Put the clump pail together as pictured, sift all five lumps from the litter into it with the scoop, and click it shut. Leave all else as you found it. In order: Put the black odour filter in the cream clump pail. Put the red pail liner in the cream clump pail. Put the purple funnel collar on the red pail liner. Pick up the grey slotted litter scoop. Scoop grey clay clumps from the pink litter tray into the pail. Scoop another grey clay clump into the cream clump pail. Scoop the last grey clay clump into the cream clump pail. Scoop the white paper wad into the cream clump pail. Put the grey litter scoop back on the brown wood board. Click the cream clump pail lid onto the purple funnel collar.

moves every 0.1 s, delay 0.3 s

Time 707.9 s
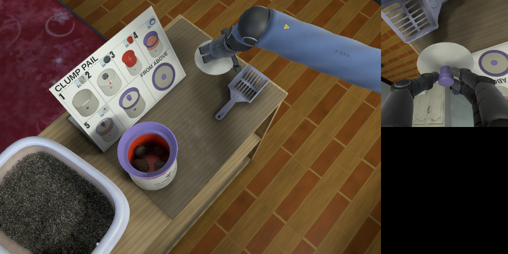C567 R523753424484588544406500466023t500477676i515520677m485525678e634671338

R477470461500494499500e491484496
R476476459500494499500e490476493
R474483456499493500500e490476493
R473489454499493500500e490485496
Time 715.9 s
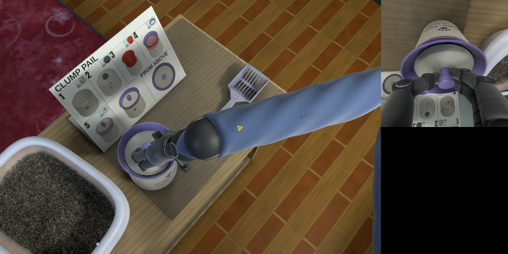C567 R470752338458586528430489429019t500481674i515519675m485525678e609659339

R500509500
R500505500
R500501500
R500497500e501497499
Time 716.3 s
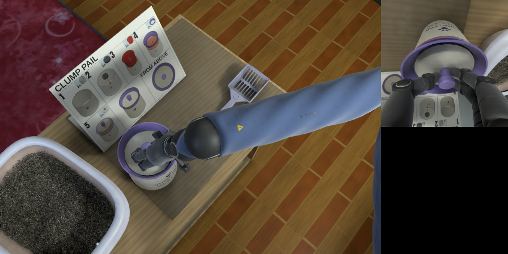C567 R470752338458587527430489429018t500481674i515519675m485525678e609659339

R500494500
R500494500
hold
hold
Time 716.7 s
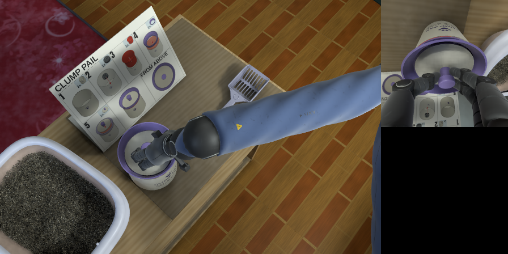C567 R470752338459587527430489429019t500481675i515520675m485525678e609657338

hold
hold
R500492500502500501500t500516493i500489497m500483494
R501490501504500501500t500512495i500493498m500487495
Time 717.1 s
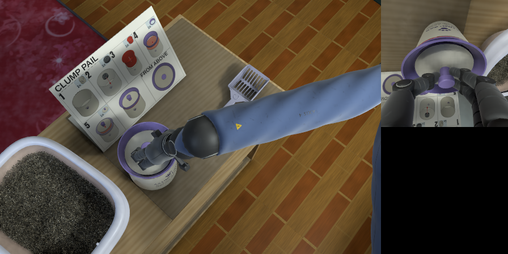C567 R470751338459587527430489429019t500480675i515519676m485525678e609657338

R501495500t500509496i500495499m500489496
R500502498t500507497i500497500m500491497
R500506497t500506498i500498500m500493498
R500509497t500506498i500500501m500494498
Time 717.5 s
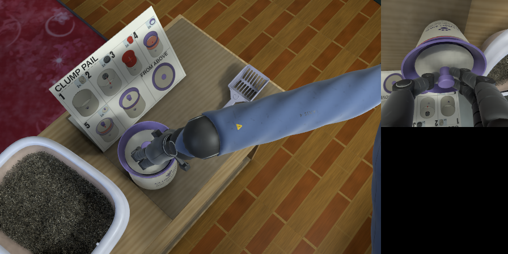C567 R470751339459586529430491429020t500479676i515519676m485525678e609657338

R500512496500500500500t500506498i500501501m500496499
R501514495t500505498m500495498
R501517495
R501520495t500505499e498508503
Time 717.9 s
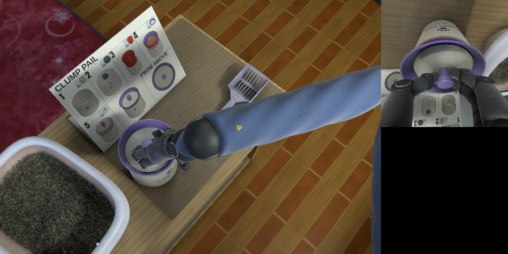C567 R469752340458586530430491429021t500477676i515517676m485524678e609658338

R502520495m500496499
Ri500503503
hold
Rm500497499
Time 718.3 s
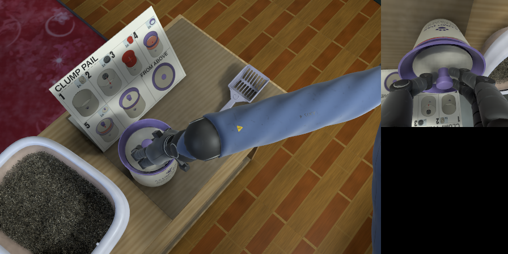C567 R469752340457585530430490430021t500476675i515517674m485523677e609659339

hold
Rt500509498i500500502m500494498
Rt500516495i500495500m500488496
Rt500522491i500490498m500483494
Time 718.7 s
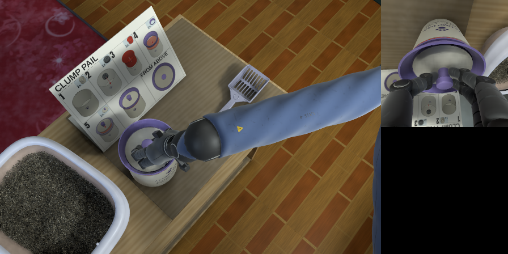C567 R469752340457585531430490430022t500476675i515517674m485523678e609658338

hold
Rt500522492
hold
hold
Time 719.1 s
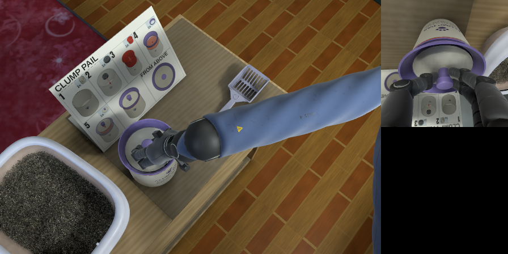C567 R469752340457585531430490430021t500476675i515517674m485523677e609658338

hold
R502515495
R502510495
R502506495
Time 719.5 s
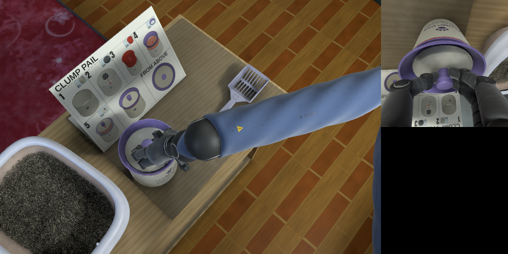C567 R469752340457585530430490430020t500477675i515517674m485522677e609658338

R502502494
R502498494
R501494495
R501494495
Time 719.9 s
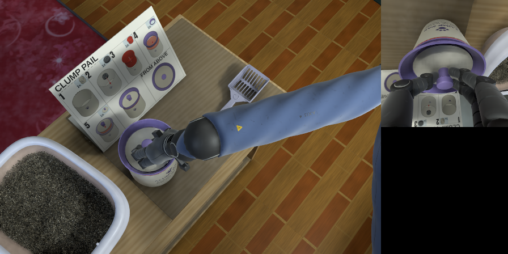C567 R469752340458586530430490430020t500477675i515517674m485523677e609658338

hold
hold
hold
hold
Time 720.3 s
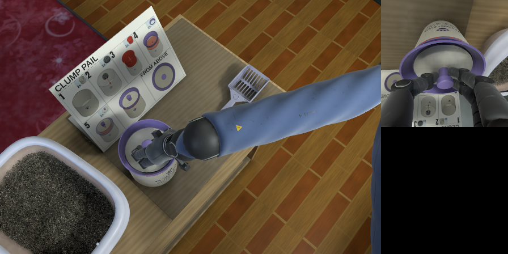C567 R470751339459586530430491429020t500478676i515516675m485523678e609657338

hold
hold
hold
hold
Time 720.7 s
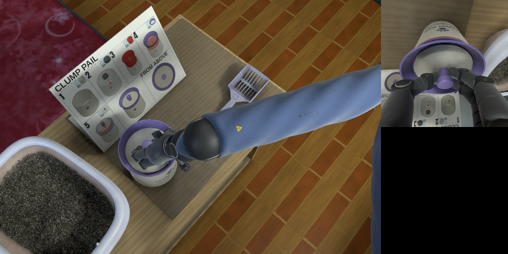C567 R470751339459586530430491429020t500478676i515516675m485523678e609657338

hold
hold
R500497498
R500499498
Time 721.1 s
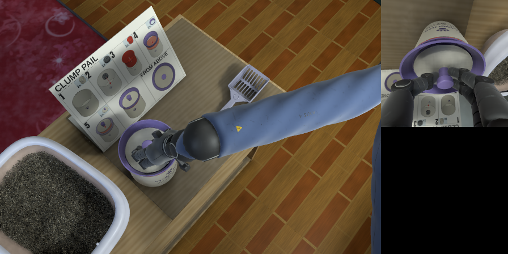C567 R470751339459586530430491429020t500478676i515516675m485523678e609657338

R501500497
R501501497
hold
hold
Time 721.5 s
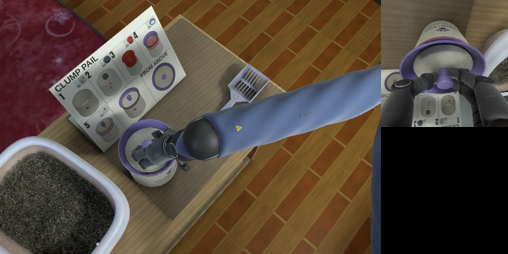C567 R469752339459586530430491429020t500478676i515516675m485523678e609657338

hold
hold
hold
hold
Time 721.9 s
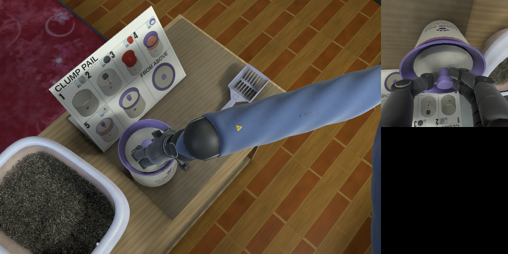C567 R469752339458586530430491429019t500477676i515516675m485523678e609658338

hold
hold
hold
hold
